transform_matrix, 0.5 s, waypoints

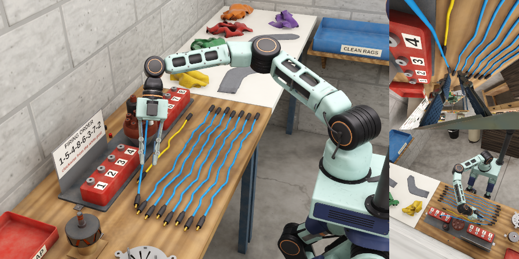R 595 175 101, -15 58 -80, -89 -44 -15, 24. Base. Camera 52 1094 924, 32 -76 -56, -93 -38 -2
matrix: 0.434 -0.888 -0.154 0.595 -0.685 -0.436 0.583 0.175 -0.585 -0.148 -0.798 0.101; gripper: 0.024
base: 0.000 0.000 0.000

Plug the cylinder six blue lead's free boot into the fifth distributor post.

matrix: 0.191 -0.963 -0.192 0.598 -0.632 -0.270 0.726 0.246 -0.751 -0.017 -0.660 0.073
